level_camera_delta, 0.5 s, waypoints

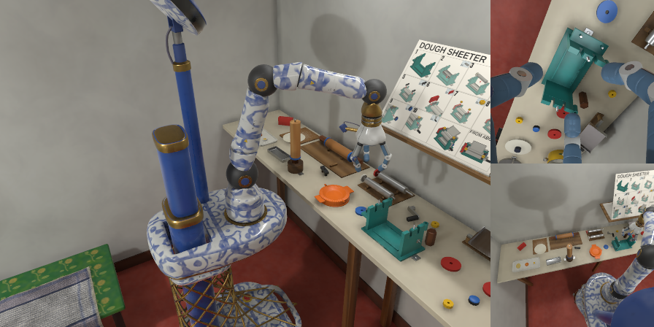R 357 668 1078, 4 100 2, 91 -5 40, 62, tips 0 -39 147, 34 19 147, -33 19 146. Base. Camera 945, -4 51 86, 100 7 0

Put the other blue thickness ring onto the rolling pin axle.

R506605559503479490501t500500500i500500500m500500500
